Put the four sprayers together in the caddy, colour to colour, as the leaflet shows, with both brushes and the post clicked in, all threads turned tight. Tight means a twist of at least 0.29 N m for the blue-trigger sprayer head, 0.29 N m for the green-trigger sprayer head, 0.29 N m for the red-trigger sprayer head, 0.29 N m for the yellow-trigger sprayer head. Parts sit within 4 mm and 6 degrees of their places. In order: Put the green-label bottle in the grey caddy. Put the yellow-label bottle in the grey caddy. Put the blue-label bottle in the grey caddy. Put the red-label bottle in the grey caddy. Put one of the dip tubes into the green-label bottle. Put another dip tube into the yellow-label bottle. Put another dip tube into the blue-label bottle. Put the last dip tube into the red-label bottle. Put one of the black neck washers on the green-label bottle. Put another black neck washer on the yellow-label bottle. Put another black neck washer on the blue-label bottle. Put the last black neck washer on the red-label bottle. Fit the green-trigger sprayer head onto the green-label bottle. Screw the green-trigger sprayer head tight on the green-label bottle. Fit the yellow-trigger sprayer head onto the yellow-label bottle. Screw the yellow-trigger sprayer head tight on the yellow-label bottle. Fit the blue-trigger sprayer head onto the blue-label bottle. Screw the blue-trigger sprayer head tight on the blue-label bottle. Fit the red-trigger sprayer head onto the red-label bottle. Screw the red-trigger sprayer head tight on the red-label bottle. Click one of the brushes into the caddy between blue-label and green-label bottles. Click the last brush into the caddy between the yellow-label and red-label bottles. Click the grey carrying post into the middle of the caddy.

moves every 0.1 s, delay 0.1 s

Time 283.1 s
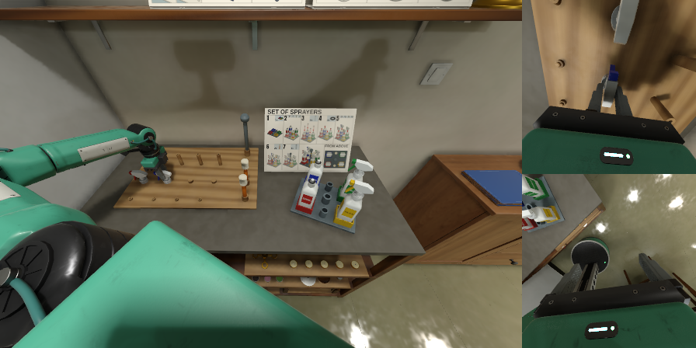C546 R628552271500600500587500451110e629494178 L390646387500600500502500600017e357564305 E529546

hold
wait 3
L500494499
L503487498500499500500
L516477498500492500500
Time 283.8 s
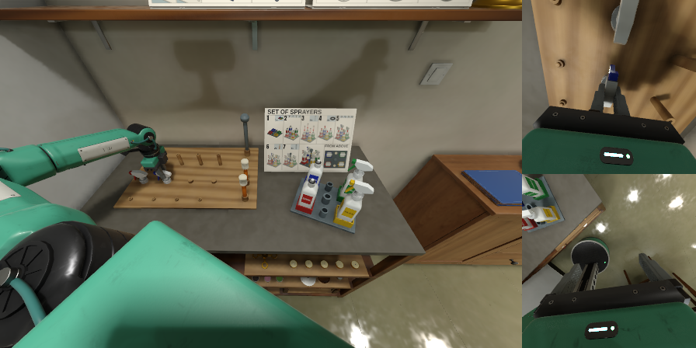C546 R628552271500600500587500451110e629494178 L390645388500600500502500600016e357564305 E529546

L532470497500484500500
L545468497500478500500
L551470496500475500500
L553472496500473500500
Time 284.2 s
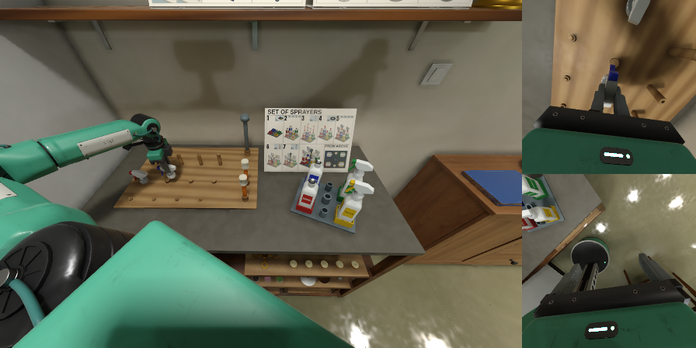C546 R628552271500600500587500451110e629494178 L401635387500600500482500598016e357563307 E529546

L553473496500472500500
L552473496500473500500
L553473496500473500500
L553473496500473500500
